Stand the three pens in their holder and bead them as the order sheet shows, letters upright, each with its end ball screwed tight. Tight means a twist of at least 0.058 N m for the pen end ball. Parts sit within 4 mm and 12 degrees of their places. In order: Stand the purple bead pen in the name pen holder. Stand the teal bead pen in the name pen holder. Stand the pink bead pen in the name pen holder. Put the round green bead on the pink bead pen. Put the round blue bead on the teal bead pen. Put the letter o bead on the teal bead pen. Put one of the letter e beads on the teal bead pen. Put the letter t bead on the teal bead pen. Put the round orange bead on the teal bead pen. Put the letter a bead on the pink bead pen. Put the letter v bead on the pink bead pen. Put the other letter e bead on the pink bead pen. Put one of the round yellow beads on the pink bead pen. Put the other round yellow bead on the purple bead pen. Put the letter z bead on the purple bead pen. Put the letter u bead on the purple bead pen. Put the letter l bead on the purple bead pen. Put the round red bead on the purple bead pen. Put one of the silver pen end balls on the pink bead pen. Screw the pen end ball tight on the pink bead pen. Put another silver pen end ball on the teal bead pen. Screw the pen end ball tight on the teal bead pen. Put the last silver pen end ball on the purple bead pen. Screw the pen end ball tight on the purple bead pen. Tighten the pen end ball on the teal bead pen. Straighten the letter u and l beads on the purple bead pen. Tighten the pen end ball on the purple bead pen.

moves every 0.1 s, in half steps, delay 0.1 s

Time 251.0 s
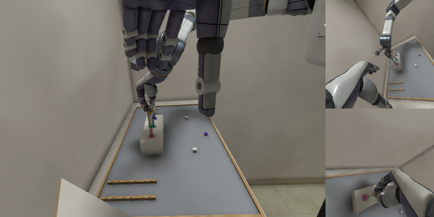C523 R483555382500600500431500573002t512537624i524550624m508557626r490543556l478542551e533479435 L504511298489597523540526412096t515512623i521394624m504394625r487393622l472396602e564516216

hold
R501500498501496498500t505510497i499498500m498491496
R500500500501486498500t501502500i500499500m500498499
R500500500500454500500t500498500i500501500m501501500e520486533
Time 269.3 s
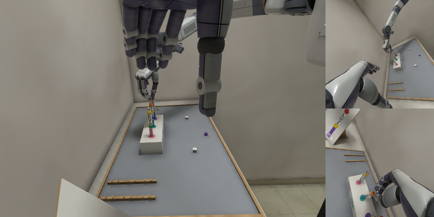C523 R483552402500600499422500438003t515536624i524556625m506551624r490543556l478542551e562474464 L504511298489597523540526412096t515512623i521394624m504394625r487393622l472396602e564515216

R502510501500504500500
R503506499500522500500e503508503
R503502499500544500500t501508498e507520505 Le501500498
R500500500500554500500e507532505 Le501500498
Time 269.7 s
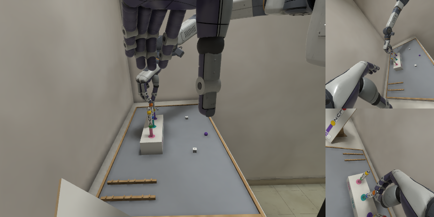C523 R484554402500600499415500447003t515536624i524556625m506551624r490543556l478542551e563476465 L504511298489597523540526412096t515512623i521394624m504394625r487393622l472396602e564515216

R500500500500560500500e503544499
R500502500500576500500e493554491
R500500500500588500500e481556482
R498500499499564502500
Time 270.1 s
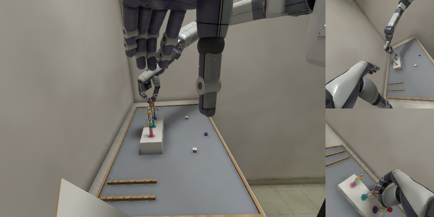C523 R484554402500600499400500495003t514536624i524556625m506551624r490543556l478542551e562487463 L504511298489597523540526412096t515512623i521394624m504394625r487393622l472396602e564515216

hold
R500500500502504501500
hold
hold
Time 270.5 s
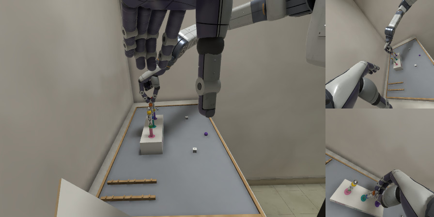C523 R484554402499600500401499515003t514536624i524556625m506551624r490543556l478542551e561488462 L504511298489597523540526412096t515512623i521394624m504394625r487393622l472396602e564515216

hold
R499492497
R501486498
R500490500
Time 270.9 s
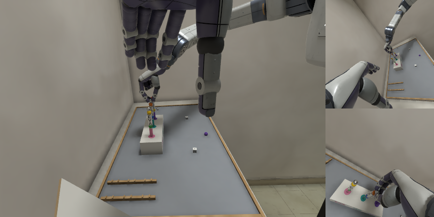C523 R484552402499600500401499515003t514536624i524556625m506551624r490543556l478542551e560488462 L504511298489597523540526412096t515512623i521394624m504394625r487393622l472396602e564515216

hold
hold
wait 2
R500504500
R500510500500506500500
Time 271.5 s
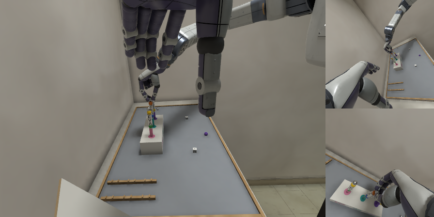C523 R483552402499600500401499515003t514536624i524556625m506551624r490543556l478542551e561488462 L504511298489597523540526412096t515512623i521394624m504394625r487393622l472396602e564515216

R500510500501538498500
R501506498499570497500
R501502498500586500500e443518451
R499500497500590500500
